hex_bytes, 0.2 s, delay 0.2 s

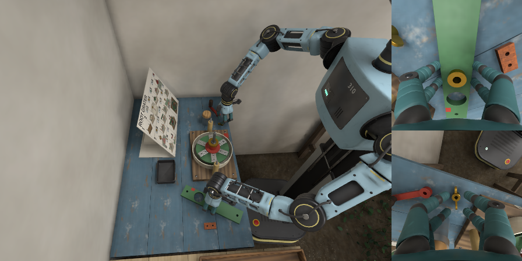R 182 931 805, 0 100 0, 39 0 -92, 24, tips 18 -20 131, 19 20 131, -19 20 131, -19 -20 131. L 97 968 325, 0 100 0, -44 0 -90, 53, tips 18 34 131, 19 -35 131, -19 -35 131, -19 34 131. Base. Camera 959, 2 79 61, 100 -2 0

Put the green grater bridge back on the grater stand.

800800800800800800C968008008008008008008008008008008008007FC7FC6E5800800800ADB800800800800800800800800800800800800800800800
